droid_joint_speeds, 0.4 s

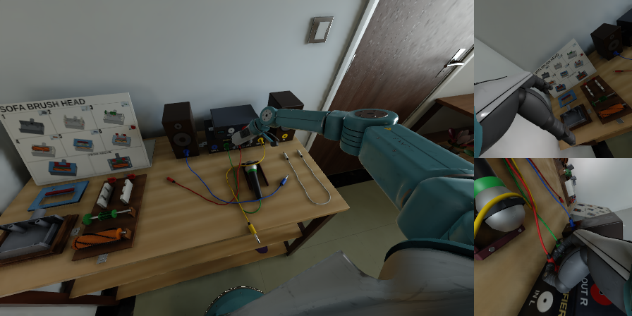R joints 83 42 -93 64 119 -37 -89, 650 -247 33, 43 -6 -90, 13 99 0, 1, tips 19 35 106, 19 57 108, 6 45 63. L joints 102 73 -39 114 88 -109 36, 417 379 418, 0 0 -100, -100 0 0, 96, tips 15 12 123, 21 -106 124, 4 -106 125. Torso joints 257. Base. Head -23 47. Camera 161 -31 531, 63 -27 -73, -39 -92 0

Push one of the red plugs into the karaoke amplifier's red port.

[0.00, 0.01, -0.01, 0.04, -0.01, 0.01, 0.02, 1.00, 0.000, 0.000, 0.000, 0.000, 0.000, 0.000, 0.000, 0.000, 0.000, 0.00, 0.00, 0.00, 0.00, 0.00, 0.00, 0.00, 0.00, 0.000, 0.000, 0.000, 0.000, 0.000, 0.000, 0.000, 0.000, 0.000, 0.000, 0.000, 0.000, 0.000, 0.00, 0.00]
